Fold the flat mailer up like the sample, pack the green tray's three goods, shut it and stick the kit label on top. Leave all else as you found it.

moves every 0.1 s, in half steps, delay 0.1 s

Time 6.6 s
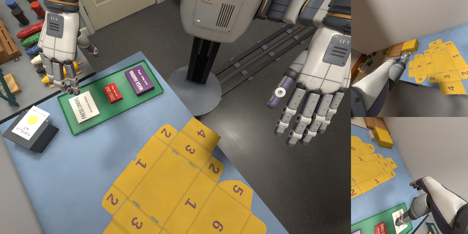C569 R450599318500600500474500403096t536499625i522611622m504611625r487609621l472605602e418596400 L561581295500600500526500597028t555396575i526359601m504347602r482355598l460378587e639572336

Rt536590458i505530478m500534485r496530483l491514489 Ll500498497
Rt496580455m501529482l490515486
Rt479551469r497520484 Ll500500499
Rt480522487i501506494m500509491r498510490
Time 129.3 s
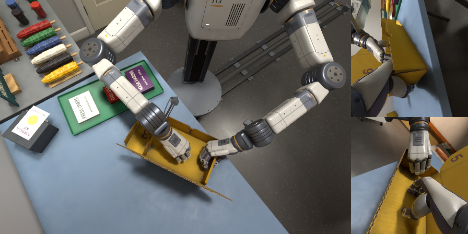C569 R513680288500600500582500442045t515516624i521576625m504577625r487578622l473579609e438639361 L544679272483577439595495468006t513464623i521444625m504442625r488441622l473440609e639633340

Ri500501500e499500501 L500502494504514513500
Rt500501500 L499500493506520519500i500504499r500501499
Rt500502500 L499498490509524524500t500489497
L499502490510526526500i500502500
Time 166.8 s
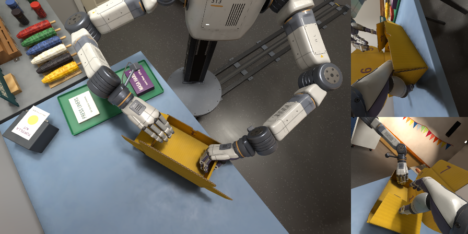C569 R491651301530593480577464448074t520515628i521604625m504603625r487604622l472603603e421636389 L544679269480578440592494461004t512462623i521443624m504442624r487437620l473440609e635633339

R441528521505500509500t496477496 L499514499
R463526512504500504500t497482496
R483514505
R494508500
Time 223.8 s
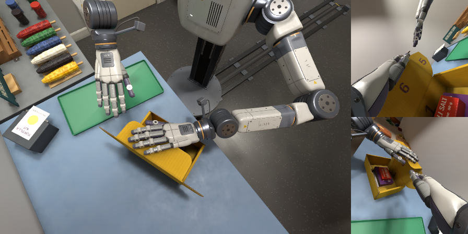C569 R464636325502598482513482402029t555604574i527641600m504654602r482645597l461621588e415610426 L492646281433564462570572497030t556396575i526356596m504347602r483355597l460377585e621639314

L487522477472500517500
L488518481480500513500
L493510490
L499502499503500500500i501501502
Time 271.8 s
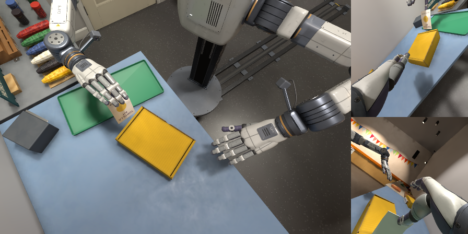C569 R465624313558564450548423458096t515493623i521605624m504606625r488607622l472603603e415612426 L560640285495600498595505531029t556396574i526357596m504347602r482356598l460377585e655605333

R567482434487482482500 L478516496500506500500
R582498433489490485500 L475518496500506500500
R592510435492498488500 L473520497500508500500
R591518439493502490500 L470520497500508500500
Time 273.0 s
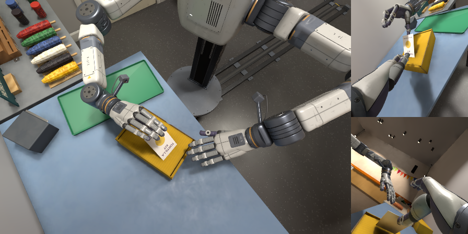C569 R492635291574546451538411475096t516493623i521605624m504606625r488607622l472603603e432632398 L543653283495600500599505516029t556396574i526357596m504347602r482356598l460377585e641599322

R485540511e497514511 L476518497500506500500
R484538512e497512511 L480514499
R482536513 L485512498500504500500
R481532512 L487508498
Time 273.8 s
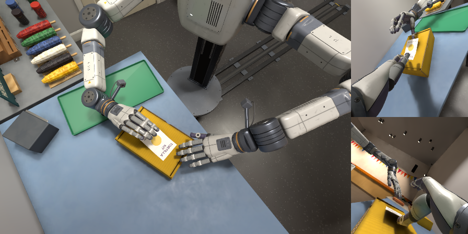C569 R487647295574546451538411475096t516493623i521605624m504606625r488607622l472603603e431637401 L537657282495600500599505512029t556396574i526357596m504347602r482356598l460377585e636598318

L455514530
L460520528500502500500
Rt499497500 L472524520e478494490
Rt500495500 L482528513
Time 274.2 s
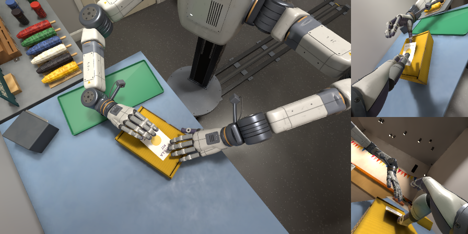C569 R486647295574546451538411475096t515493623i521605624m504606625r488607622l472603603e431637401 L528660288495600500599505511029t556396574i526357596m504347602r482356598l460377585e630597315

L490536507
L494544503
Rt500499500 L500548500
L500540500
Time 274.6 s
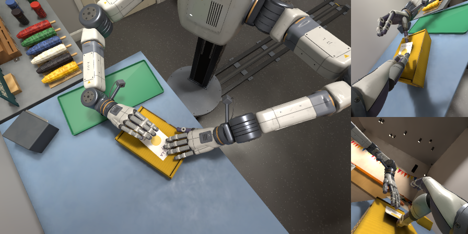C569 R486647295574546451538411475096t515488623i521605624m504606625r488607622l472603603e431637401 L526668289495600500599505511029t556396574i526357596m504347602r482356598l460377585e628599314

L501526501m500501501
L501514501i500499500m500504504
L499492501i501499500m500505506
R499502499 L496472504i501500501m500506507e496478501
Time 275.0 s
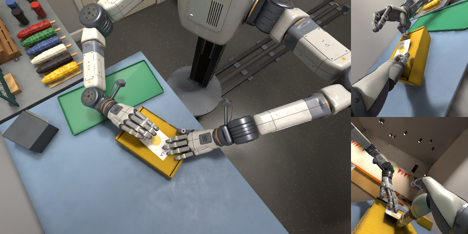C569 R486647295574546451538411475096t515488623i521605624m504606625r488607622l472603603e431637401 L526671289492600499599508511032t556396574i526355595m504343597r482354596l460377585e629601314

L483464511i500501502e485472498
L472472520e472474493
L465496524i500501500m500499499
L466518522i500499498
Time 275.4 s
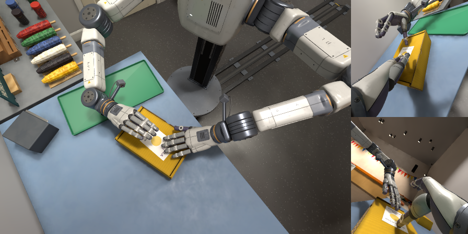C569 R486647295574546451538411475096t515488623i521605624m504606625r488607622l472603603e431637402 L524665291495600499599505511029t556396574i527356597m504348603r482355597l460377585e626597313

L478538515
L490542507i500499498
L497530503i500498497
Li500499498
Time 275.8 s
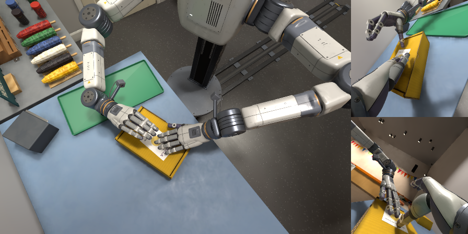C569 R486647295574546451538411475096t515488623i521605624m504606625r488607622l472603603e431637402 L518670294494600499599506511030t556396574i527357598m504344599r482355597l460377585e621597311

hold
Lm501504505
Li501499498m501505506
Lm501506507r501502502
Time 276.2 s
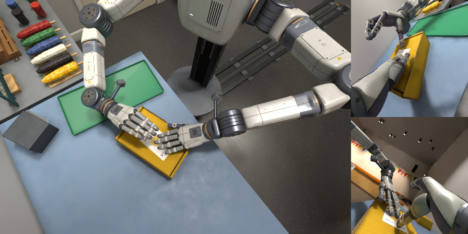C569 R486647295574546451538411475096t515488623i521605624m504606625r488607622l472603603e431637402 L518671294491600498599509512031t556396574i526357597m504344598r482354596l460377585e622598312

Li502499498
R496502496 Lm502506508r501502503
Li502499497m502507508
R497502497 Li501499497m502508509
Li501498496m501506507
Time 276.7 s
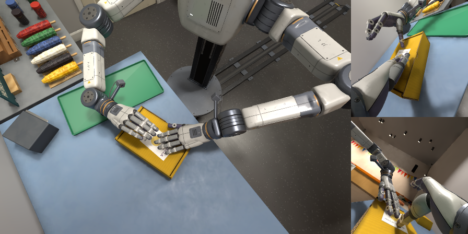C569 R486647295574546451538411475096t515488623i521605624m504606625r488607622l472603603e431637401 L518671294491600498599509512031t556396574i527357597m504344599r482355597l460377585e622598312

Li501497495m501508509
Li501497494m501509510
R496500501 L501502501i501496493
R488498505 L501482501i501496492m501510511
R477490513 L493470507i500498497m501510511e487474501
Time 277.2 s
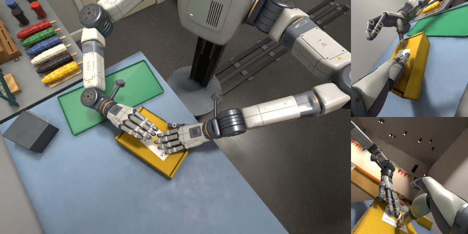C569 R485647295574546451538411475096t515488623i521605624m504606625r488607622l472603603e430637402 L518669294492600499599508512030t556396574i528354594m504347602r483356599l460377585e622597312

R464482522 L481468515i499499499m501509508r500500499
R449468536 L471484521i499500500m501506505
R434456544 L469506520m500496496
R430450553503504503500 L478526515i500501500m499493493
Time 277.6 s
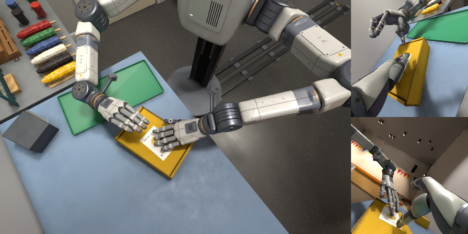C569 R477643300574546451538411475096t515488623i521605624m504606625r488607622l472603603e427635406 L514666297495600499599505511026t556396574i527354594m505356611r483356598l460377585e619594311

R434452558508510509500 L490538507i500502502m499492492r500499500
R440460565515518516500 L497536503
R446466565519522521500 L501524501i500501502m499500500
R450472561519524521500 L503504500m500501502r499500500e504510499
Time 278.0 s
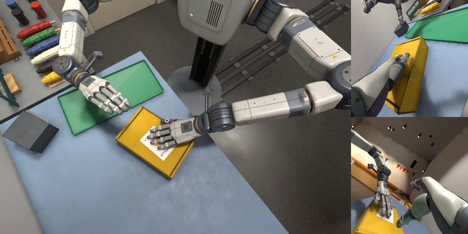C569 R463633314563557447543418463096t515488623i521605624m504606625r488607622l472603603e416623426 L512671299493600499599507511032t556396574i527355596m504343597r482353596l460377585e615595310

R453474556519522521500 L503480497r500502502e508508500
R462478548516518518500 L518466487i500501501m500503504
R474484534511514512500 L545460470m500504504r500499499
R486492521507508507500 L567472455m500502502r500498497
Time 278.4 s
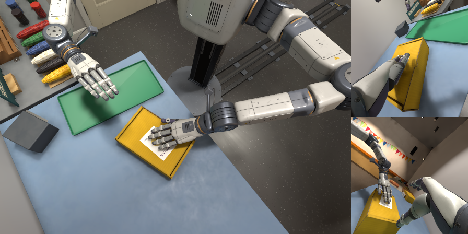C569 R454629324549569446546428449096t515488623i521605624m504606625r488607622l472603603e412612440 L516666296495600499599505511030t556396574i527357597m504346601r483357600l460377585e621597311

L577490448
L567510455r500498498
R499502499 L545526470r500501500e529516511
L522534483r500501501e508508503
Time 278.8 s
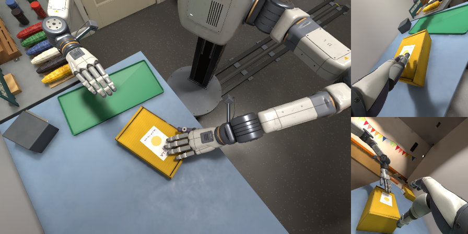C569 R454629324547571447547429447096t515488623i521605624m504606625r488607622l472603603e412610442 L529666288495600500599505511029t556396574i527357597m504347602r482354596l460377585e631601315

L507540493r500501501
L503534497
L503522500
L503502500
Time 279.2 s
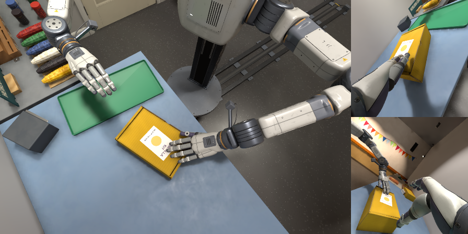C569 R454629325547570447547429447096t515488623i521605624m504606625r488607622l472603603e412610442 L530671287493600499599507511032t556396574i527356596m505343597r482354596l460377585e631602315

L503474497
L515446489m500504505r500502502
L531422480500498497500m500504505
L552418477501496499500m500501501
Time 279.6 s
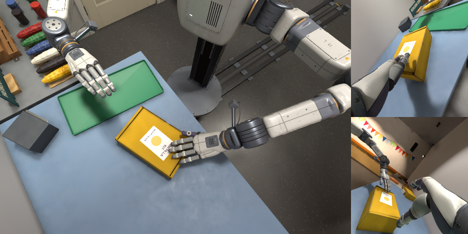C569 R454629324547570447547429447096t515488623i521605624m504606625r488607622l472603603e412611442 L532664285495600499599505511029t556396574i527356597m504346601r482355598l460377585e633602316

L569424481500492500500r500499500e554492535
L581434485500488500500m500499499e564498544
L588444493501484499500e566506548
L588450496501484499500r500500499
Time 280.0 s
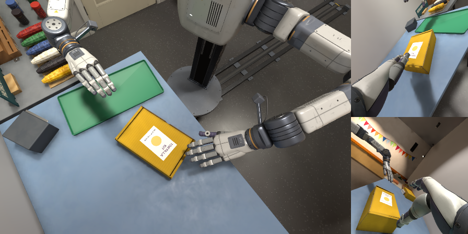C569 R454629325547570447547429447096t515488623i521605624m504606625r488607622l472603603e412611442 L548648282495600499598506519029t556396574i527356597m504347602r482355597l460377585e646601325

L584454497501484499500r500499498
L570462496500488500500
L548474497499492499500r500499498
L526486498499496499500r500498497
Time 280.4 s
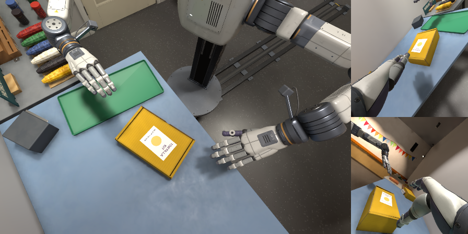C569 R454629325547570447547429447096t515488623i521605624m504606625r488607622l472603603e412611442 L562641281494600499596506527029t556396574i527356597m504347602r483356599l460377585e654604332

hold
Lr500497497
L500500500501500499500
hold
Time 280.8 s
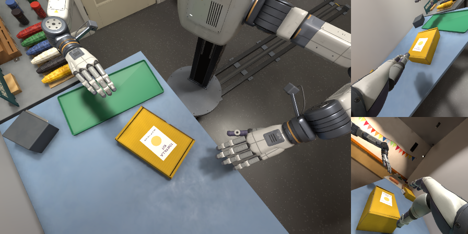C569 R454629325547570447547429447096t515488623i521605624m504606625r488607622l472603603e412611442 L564640281495600498596505528029t556396574i527356597m504347602r483355598l460377585e656605333

Lr499498497
Lr500499498
Lr500500499
R501500501 Lr500501501
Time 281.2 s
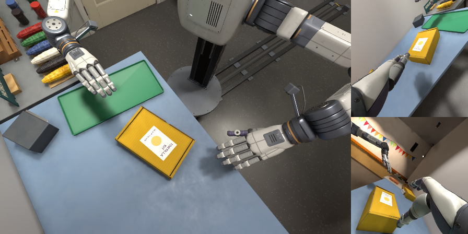C569 R454629325547571447547429447096t515488623i521605624m504606625r488607622l472603603e412611442 L564640281495600499596505528029t556396574i527356597m504347602r482354596l460377585e655605333

hold
hold
hold
hold
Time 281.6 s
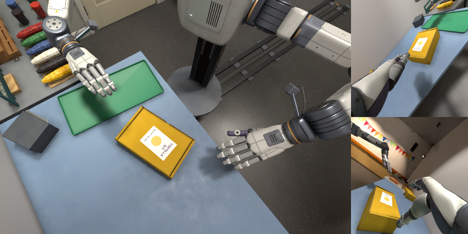C569 R454629325547571447547429447096t515488623i521605624m504606625r488607622l472603603e412611442 L564640281495600499596505528029t556396574i527356597m504347602r482355597l460377585e655605333

hold
hold
hold
hold
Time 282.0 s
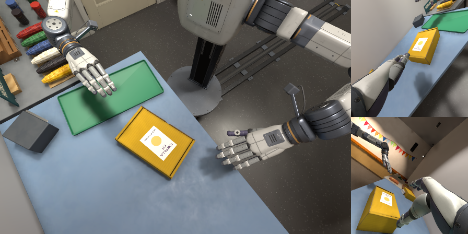C569 R454629325547571447547429447096t515488623i521605624m504606625r488607622l472603603e412611442 L564640281495600499596505528029t556396574i527356597m504347602r482355597l460377585e655605333

hold
hold
hold
hold
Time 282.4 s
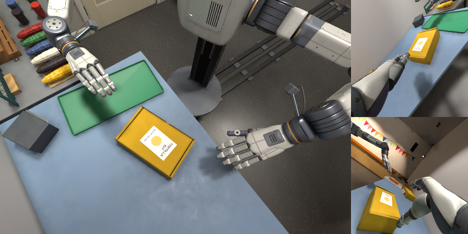C569 R454629325547570447547429447096t515488623i521605624m504606625r488607622l472603603e412611442 L564640281495600499596505528029t556396574i527356597m504347602r482355597l460377585e655605333

done
